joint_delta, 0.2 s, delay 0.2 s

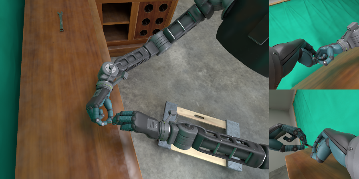R joints 38 13 -14 67 -85 39 153, 735 -96 1057, 26 87 -41, 82 3 58, 0, tips 18 35 106, 20 50 107, 6 45 63, -10 43 56. L joints 66 24 -78 80 -58 -10 126, 698 -77 1085, 59 -59 -55, -38 40 -83, 4, tips 15 -38 123, 24 -57 124, 6 -58 125, -10 -43 55. Torso joints 380. Base. Camera 827 67 1629, -40 -33 -85, -78 62 13

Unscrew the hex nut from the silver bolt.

R500501499500499499501500t503518491i505480480m500500500r500500500 L602477354569901178536496t501489496i499505498m500505498r500500500 B500500500
